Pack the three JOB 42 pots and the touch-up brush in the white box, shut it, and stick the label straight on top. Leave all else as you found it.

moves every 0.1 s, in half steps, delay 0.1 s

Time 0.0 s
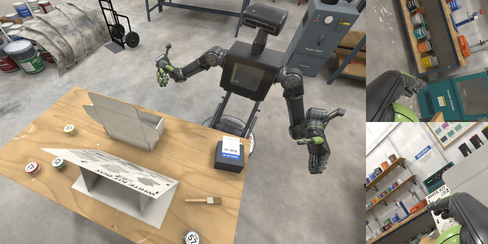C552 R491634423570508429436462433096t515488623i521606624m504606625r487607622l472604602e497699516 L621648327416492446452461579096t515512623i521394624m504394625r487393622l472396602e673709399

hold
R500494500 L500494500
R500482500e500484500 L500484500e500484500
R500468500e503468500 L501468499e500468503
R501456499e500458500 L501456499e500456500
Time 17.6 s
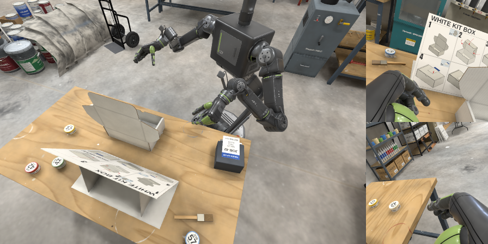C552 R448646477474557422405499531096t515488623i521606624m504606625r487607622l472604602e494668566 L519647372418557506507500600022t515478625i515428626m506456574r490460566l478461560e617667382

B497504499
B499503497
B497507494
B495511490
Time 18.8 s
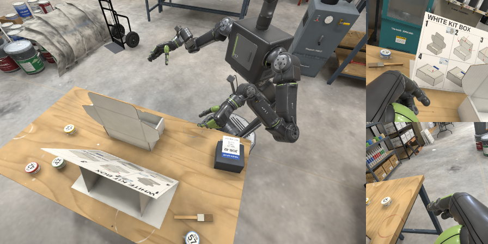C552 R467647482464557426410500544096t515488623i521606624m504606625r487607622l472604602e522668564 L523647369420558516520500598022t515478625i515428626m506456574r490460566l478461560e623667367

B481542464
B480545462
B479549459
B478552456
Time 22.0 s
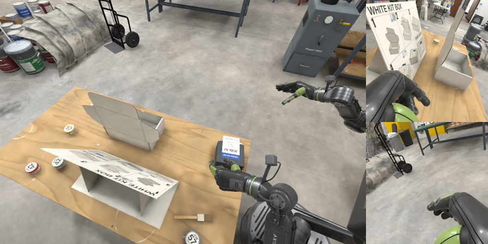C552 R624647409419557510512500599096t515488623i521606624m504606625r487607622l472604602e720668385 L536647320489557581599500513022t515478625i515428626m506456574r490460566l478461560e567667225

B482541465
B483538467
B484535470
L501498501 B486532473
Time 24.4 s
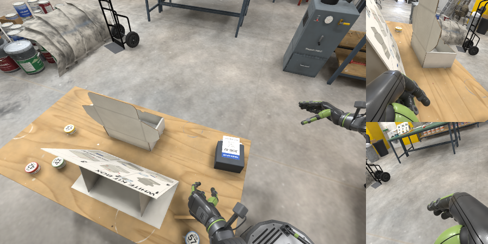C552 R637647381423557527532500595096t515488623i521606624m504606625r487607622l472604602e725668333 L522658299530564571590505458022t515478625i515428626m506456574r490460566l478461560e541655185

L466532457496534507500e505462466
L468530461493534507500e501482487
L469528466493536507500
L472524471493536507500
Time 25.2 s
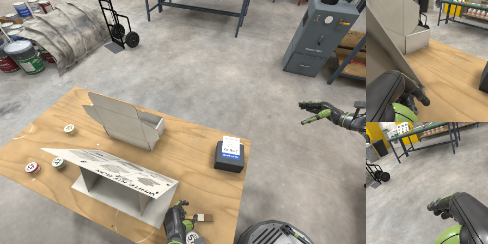C552 R637647381423557527533500595096t515488623i521606624m504606625r487607622l472604602e725668333 L509671284555574539552506415022t515478625i515428626m506456574r490460566l478461560e538648184

L484504496495536509500
L487502502493536507500
L489500503493536507500
L490500505493534507500
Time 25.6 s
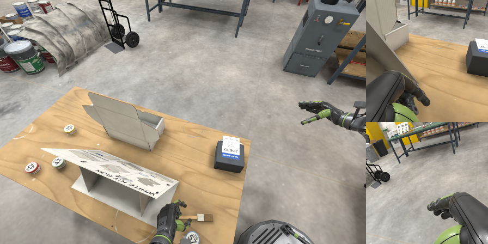C552 R637647381423557527533500595096t515488623i521606624m504606625r487607622l472604602e725668333 L506672283559577522529505405022t515478625i515428626m506456574r490460566l478461560e534649193

L490498505493534507500
L490498505493536507500
L492498503493532507500
L496498502496520504500
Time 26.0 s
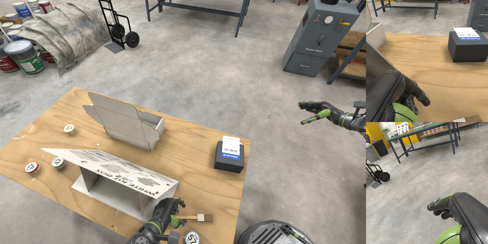C552 R637647381423557527533500595096t515488623i521606624m504606625r487607622l472604602e725668333 L503673283559581503503501400022t515478625i515428626m506456574r490460566l478461560e530648209

hold
hold
hold
hold
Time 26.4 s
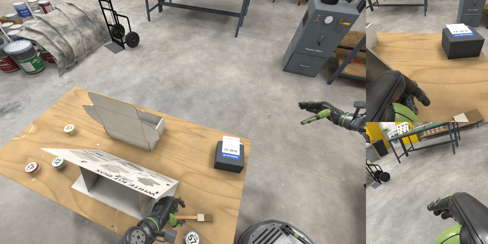C552 R637647381423557527532500595096t515488623i521606624m504606625r487607622l472604602e725668333 L503673283558582498497500400022t515478625i515428626m506456574r490460566l478461560e529647214

L503496500
hold
L503496500
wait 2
L511514500
L520532499
L523538499
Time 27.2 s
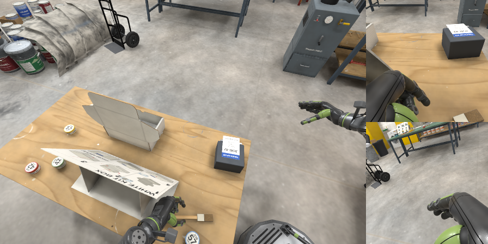C552 R637647381423557527532500595096t515488623i521606624m504606625r487607622l472604602e725668333 L504674283558582498497500400022t515478625i515428626m506456574r490460566l478461560e529647213

L523538499
L523538499
L523538499
L524538501
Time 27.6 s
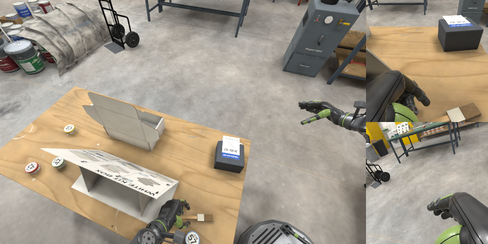C552 R637647381423557527532500595096t515488623i521606624m504606625r487607622l472604602e725668333 L508683283558582498497500400022t515478625i515428626m506456574r490460566l478461560e531652210

L521536501
L513520498
L506508497499498501500t498500500
hold
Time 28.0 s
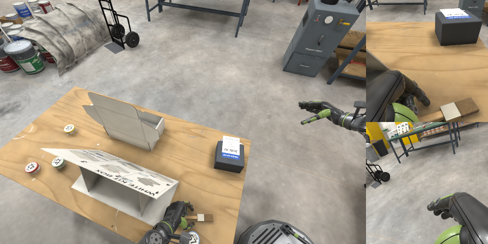C552 R637647381423557527532500595096t515488623i521606624m504606625r487607622l472604602e725668333 L512689284558582499497501400021t517478625i515428626m506456574r490460566l478461560e533655208

hold
L504504498t498495500i500506500
L504498498
L503498500t499494500i500506500
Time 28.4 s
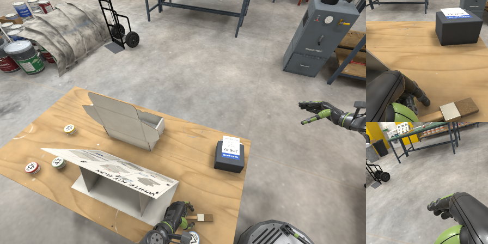C552 R637647381423557527532500595096t515488623i521606624m504606625r487607622l472604602e725668333 L512689283557582499498500400019t516477625i515430626m506456574r490460566l478461560e533655207

Lt499494500i500506500
Lt499495500i500506500
Lt499494500i500507500
Lt499494500i501507500
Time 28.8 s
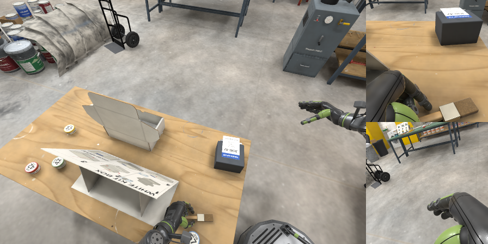C552 R637647381423557527532500595096t515488623i521606624m504606625r487607622l472604602e725668333 L512689284557582499498500400009t516471625i515438626m506456574r490460566l478461560e533655207

Lt499493499i501507499
Lt499493499i501507499
Lt499493498i501506498
Lt500483494i503516494m500500498r500500498l500500498
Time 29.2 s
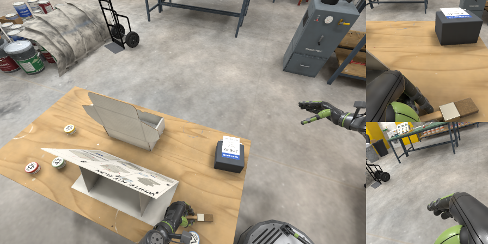C552 R637647381423557527532500595096t515488623i521606624m504606625r487607622l472604602e725668333 L512689284557582499498500400002t516467625i516443626m506456574r490460566l478461560e533655207

L503492500t502473489i505525488m500500497r500500497l501500497
L503464500t501478492i503521491m500500497r500500497
L503434500500496500500t501488496i502513495m500500497r500500497l501499497
L509428508501484499500m500500497r500500497e492474473
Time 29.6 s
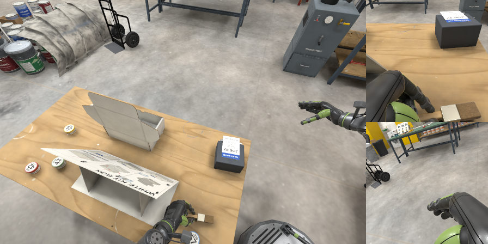C552 R637647381423557527532500595096t515488623i521606624m504606625r487607622l472604602e725668333 L512684284557582499498500400000t515464624i520444626m506456571r490460563l479461557e533654207

L516440515501472499500t503488496i498514494m500500497r500500497l500499498
L519458518501466499500t504485495i501515494m500500497r500500497l500500498
L518470519503464500500t504486495i502513495m500500497l500500498
L516478521501464499500m500500497r500499497l500499498
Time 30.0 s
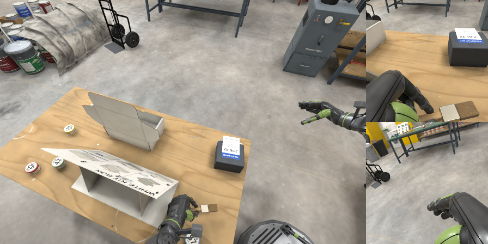C552 R637647381423557527532500595096t515488623i521606624m504606625r487607622l472604602e725668333 L515673288557582512520500402001t516466625i516444625m506456567r490460559l479460554e532649199

L516478521501464499500m500500497l500499498
L519478521501464499500t501486496m500500497
L520476519501466499500m500499498r500499499l500499499
L519476521503466500500
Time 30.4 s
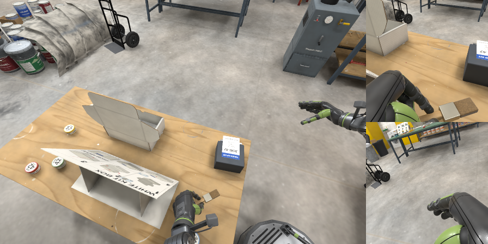C552 R637647381423557527532500595096t515488623i521606624m504606625r487607622l472604602e725668333 L519669293552581527545500411001t517466624i516444625m506456563r490459557l478459551e533646191

L519478521503464500500
L519478521501464499500r499498499
L519478521501464499500
L521478522501464499500
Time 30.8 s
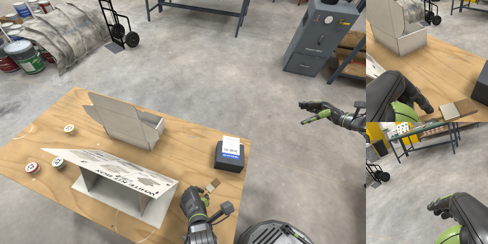C552 R637647381423557527533500595096t515488623i521606624m504606625r487607622l472604602e725668333 L523663299541581542570501429001t516466625i516444625m506455563r490457556l478458551e533640187

L521478522503464497500
L521478522503464497500t501485495i502514495
L521478522500464497500t501486495i502513495
L519478523501464499500t502485495i503514495
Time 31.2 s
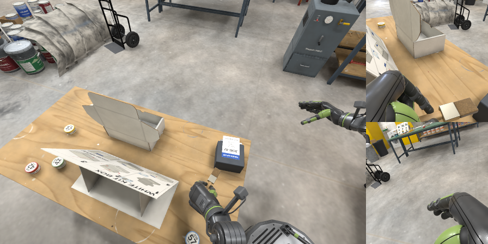C552 R637647381423557527533500595096t515488623i521606624m504606625r487607622l472604602e725668333 L526660303531580552585501447001t516465625i516444626m506455563r489457556l478458551e533643190

L519478523501464499500t502483494i503517493
L521478522500464500500t502480492i503520491
L521478522500464500500t502477491i504523490
L521478522501464499500t503475489i501525487
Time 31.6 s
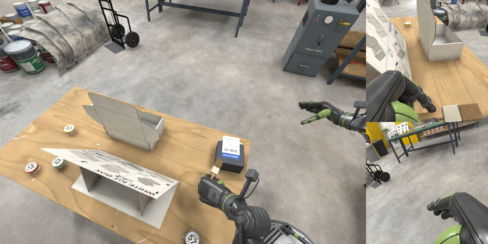C552 R637647381423557527533500595096t515488623i521606624m504606625r487607622l472604602e725668333 L529655309516579559596501473000t515464624i524445626m506455563r489457556l478458551e532651204

L519480521501468499500t507474489i498528485
L513486512500482500500t510473489i504528486
Lt508479492i504520491
Lt505487496i502512496m500500499
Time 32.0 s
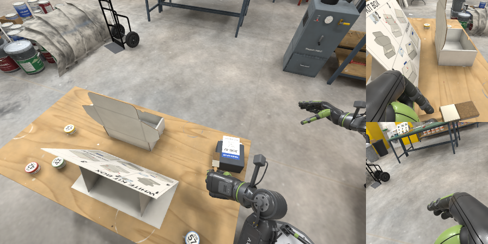C552 R637647381423557527533500595096t515488623i521606624m504606625r487607622l472604602e725668333 L532652312505579562600500491001t516465624i516445625m506455563r489457556l478458551e532655220

L500498497500500500500
Lt500487496
Li502513495
B501498502
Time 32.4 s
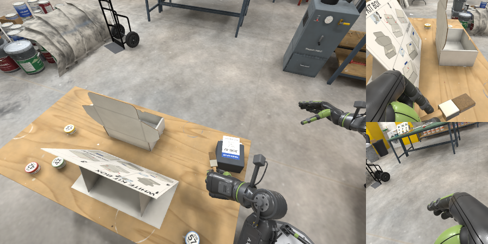C552 R637647381423557527532500595096t515488623i521606624m504606625r487607622l472604602e725668333 L532652312505579562600500492001t519465625i516444626m506455562r489457556l478458551e532655220

B502495505
L503498500 B502491509
B503487513
B505483517
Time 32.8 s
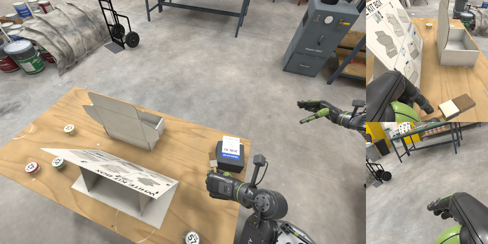C552 R636647383422558525531500595096t515488623i521606624m504606625r487607622l472604602e725668336 L532652312504579562600500494001t519466625i516444626m506455562r489457556l478458551e534655220

B507480521
Lt499486496m500500501 B508476525
B509473528
B510470532
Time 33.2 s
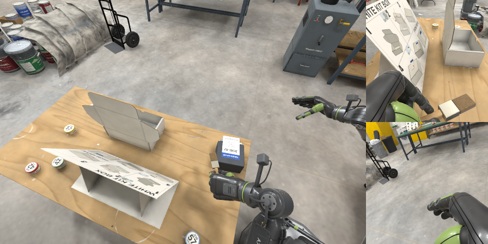C552 R632647389421557520524500597096t515488623i521606624m504606625r487607622l472604602e725668347 L534652311500579562600500500001t518466625i516444626m506455562r489457556l478458551e541655220

B511466535
B512463538
B513460542
B514457545
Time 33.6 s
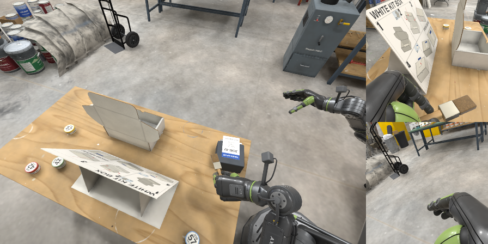C552 R626647399419557511513500599096t515488623i521606624m504606625r487607622l472604602e722668366 L537652310493579561599500512001t517465625i516444626m506455563r489457556l478458551e553655220

B515454548
B517451551
B518448554
B519446556
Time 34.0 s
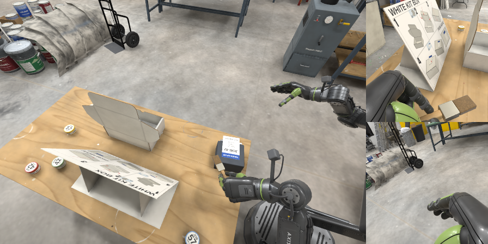C552 R615647410418557498498499600096t515488623i521606624m504606625r487607622l472604602e716668392 L540652309484579560596500527001t517465625i516444626m506455563r489457556l478458551e570655222

B520444558
B520442561
B521440563
Lt499487496i502514495 B522438565
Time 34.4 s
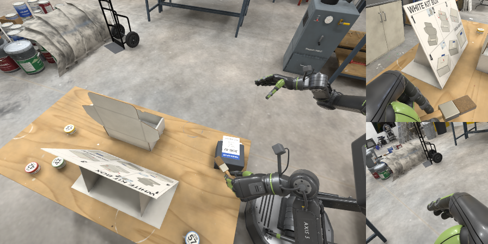C552 R598647423420557481477500597096t515488623i521606624m504606625r487607622l472604602e698668430 L546652309472579555589500546001t517465625i516444626m506455563r489457556l478458551e595655232

B523437566
B524435568
B524434570
B524433571
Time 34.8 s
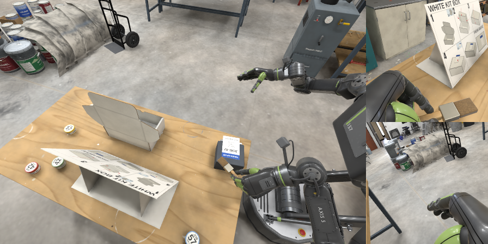C552 R578647433426557465457500590096t515488623i521606624m504606625r487607622l472604602e675668460 L551652310461579548577500563001t516465625i516444626m506455563r489457556l478458551e616655245

B525432572
B525431573
B525430573
B526429573
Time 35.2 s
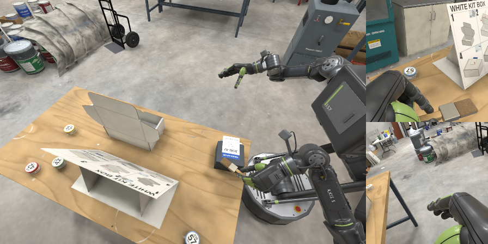C552 R559647438434557451440500580096t515488623i521606624m504606625r487607622l472604602e652668480 L556652312452579539563500577001t516465625i516444626m506455563r489457556l478458551e630655258

B526430574
B526430574
B525430573
B525431573
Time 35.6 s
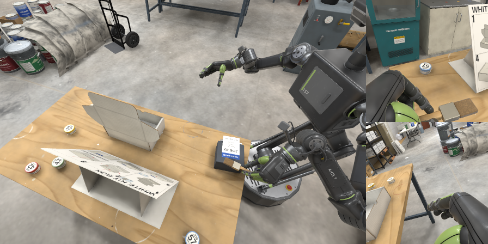C552 R535647439447557438424500565096t515488623i521606624m504606625r487607622l472604602e616668501 L561652316444579527544500590001t516465625i516444626m506455563r489457556l478458551e645655279

B525431573
B525432572
B525433570
B524434569
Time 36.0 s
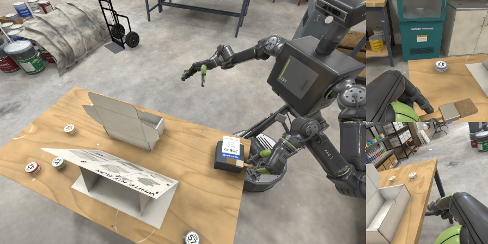C552 R512647434462557427411500546096t515488623i521606624m504606625r487607622l472604602e577668513 L564652320440579514523500597001t516465625i516444626m506455563r489457556l478458551e655655303

B523435568
B522437567
Lt502487496 B522438565
B521440562
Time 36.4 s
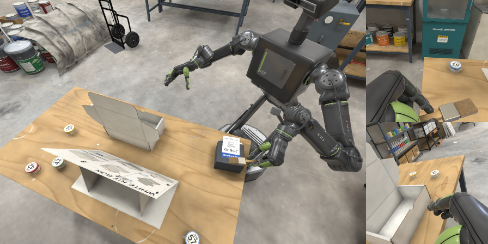C552 R490647424480557421403500524096t515488623i521606624m504606625r487607622l472604602e530668515 L567652325438579500500500600001t516465625i516444626m506455563r489457556l478458551e659655333

B520442560
B520445558
B519447556
B518449553
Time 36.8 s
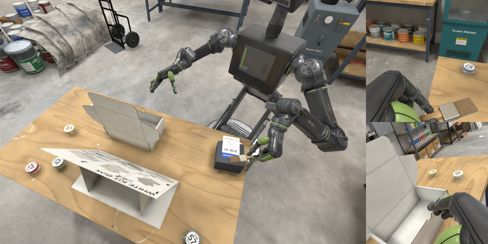C552 R476647414493557418400500508096t515488623i521606624m504606625r487607622l472604602e505668512 L568652329439579490484500599001t516465625i516444626m506455563r489457556l478458551e658655349

B516451551
B515454548
B514458544
B513461541
